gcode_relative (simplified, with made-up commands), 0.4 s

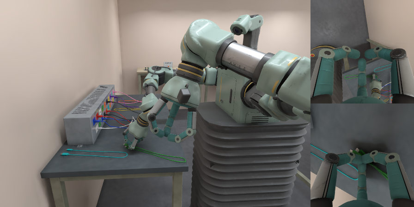R 552 -8 16, 44 -22 -87, -78 39 -49, 0, tips 0 -6 132, 7 3 132, -6 3 132. L 420 410 269, 35 13 -93, 87 32 38, 12, tips 0 14 132, 12 -7 132, -12 -7 133. Base. Camera 459 829 487, -4 -95 -30, -100 4 -2

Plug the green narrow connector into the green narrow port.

T1 G91 G1 X0.4 Y0.1 Z21.4 A0.0 B0.0 C0.0 S17.1
T2 G91 G1 X0.0 Y0.0 Z0.0 A0.0 B0.0 C0.0 S12.7
